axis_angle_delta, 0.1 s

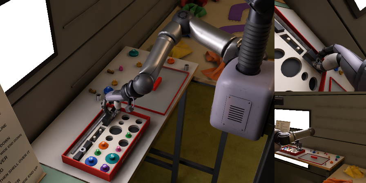R 489 49 51, 15 6 -99, 99 1 15, 15, tips 13 25 104, 20 51 105, 5 54 105, -9 35 48. Base. Camera -40 882 914, 35 -71 -61, -89 -45 0

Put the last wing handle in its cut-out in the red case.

position: 0.0 0.1 -0.5; rotation: -0.36 0.02 -0.93 2.2; gripper: 0.1; thumb: 0.1 1.0 -0.3; index: -0.1 -0.4 -0.1; middle: 0.0 -0.6 -0.2; ring: 0.0 -0.1 0.1
base: 0.0 0.0 0.0
